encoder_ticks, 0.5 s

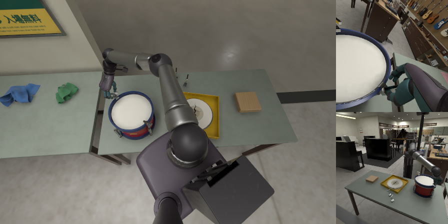R joints 17 94 68 44 -40 80 -107, 623 128 230, 0 0 -100, -55 84 0, 29, tips 12 28 123, 23 72 124, 6 73 124, -10 40 62, -21 39 56. Torso joints 875. Base. Head -33 63. Camera -2 120 1019, 37 -24 -90, -54 -84 0
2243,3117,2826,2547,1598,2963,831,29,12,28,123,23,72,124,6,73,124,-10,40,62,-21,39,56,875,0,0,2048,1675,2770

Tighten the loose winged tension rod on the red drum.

2353,3088,2813,2733,1595,2720,1103,4,16,42,120,23,64,124,6,65,123,-10,40,58,-21,40,53,875,0,0,2048,1675,2770
